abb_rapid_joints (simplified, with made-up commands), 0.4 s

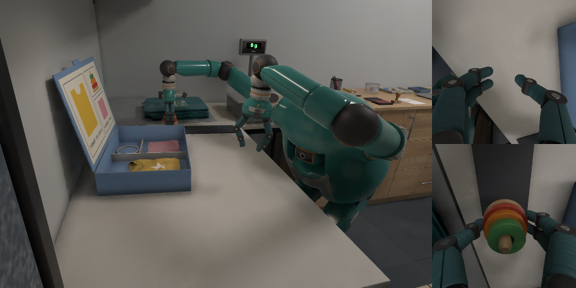R joints 105 122 -68 91 110 -93 -67, 420 -579 817, 0 1 -100, 43 90 1, 62, tips 0 -39 145, 12 40 146, -12 40 146. L joints 144 43 -64 103 -71 103 47, 426 -24 901, 8 -2 -100, 65 -76 7, 35, tips 0 27 145, 12 -26 146, -12 -26 146. Torso joints 225. Base. Camera 995 537 1243, -56 -73 -40, -80 59 4
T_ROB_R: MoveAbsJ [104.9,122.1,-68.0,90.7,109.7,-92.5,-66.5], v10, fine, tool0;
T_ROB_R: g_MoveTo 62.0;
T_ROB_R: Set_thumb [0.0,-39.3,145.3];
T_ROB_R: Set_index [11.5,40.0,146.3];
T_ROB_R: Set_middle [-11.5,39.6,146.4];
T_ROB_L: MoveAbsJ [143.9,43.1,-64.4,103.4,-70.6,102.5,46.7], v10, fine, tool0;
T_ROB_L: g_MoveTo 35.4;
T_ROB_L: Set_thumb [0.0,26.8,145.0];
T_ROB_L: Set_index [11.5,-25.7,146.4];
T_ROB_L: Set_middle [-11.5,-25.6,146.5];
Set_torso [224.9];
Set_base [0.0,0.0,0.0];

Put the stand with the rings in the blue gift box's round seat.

T_ROB_R: MoveAbsJ [106.3,118.2,-61.8,85.4,107.6,-100.3,-66.0], v100, fine, tool0;
T_ROB_R: g_MoveTo 47.0;
T_ROB_R: Set_thumb [0.0,-22.5,142.2];
T_ROB_R: Set_index [11.5,26.3,144.3];
T_ROB_R: Set_middle [-11.5,26.9,144.5];
T_ROB_L: g_MoveTo 35.5;
T_ROB_L: Set_thumb [0.0,27.8,145.3];
T_ROB_L: Set_index [11.5,-25.5,146.4];
T_ROB_L: Set_middle [-11.5,-25.8,146.4];
Set_base [-0.1,0.1,0.0];
